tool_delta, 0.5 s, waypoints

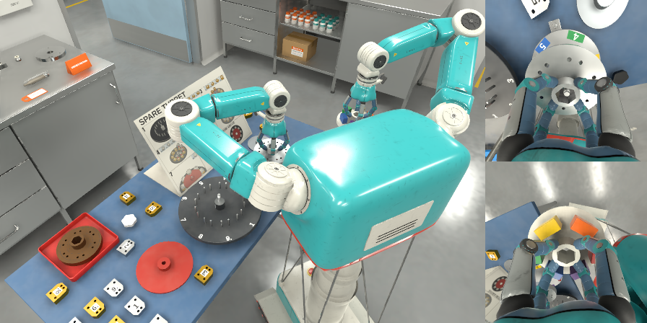R 381 707 941, 0 100 -1, -18 -1 -98, 34, tips 0 -24 122, 24 0 122, 0 24 122, -24 0 122. L 90 787 869, 0 100 0, 8 -1 100, 34, tips 0 24 122, 25 0 122, 0 -23 123, -23 0 123. Base. Camera 908, -1 70 71, 100 2 0

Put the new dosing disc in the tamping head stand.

R500501498500500500485t501526485i461501470m503464475r536501477 L499499540500500500486t500472483i463500474m500539472r538500473 B500500500
